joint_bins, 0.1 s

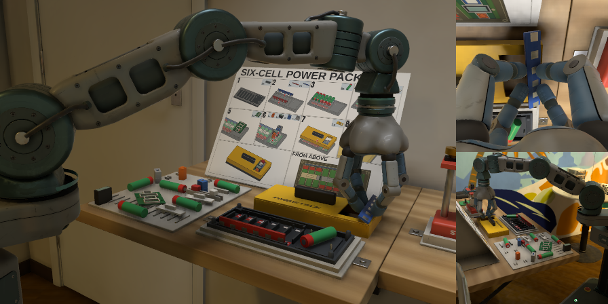R joints 41 16 58 40 12 81 85, 455 -573 844, -1 -4 -100, -90 -44 3, 26, tips 0 -22 156, 21 0 155, 0 23 156, -20 0 155. Torso joints 485. Base. Camera -248 -485 1095, 94 23 -24, 24 -97 2

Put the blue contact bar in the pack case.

126 130 128 127 130 128 126 17 128 128 128 128 128 128 128 128 128 128 128 128 128 128 128 128
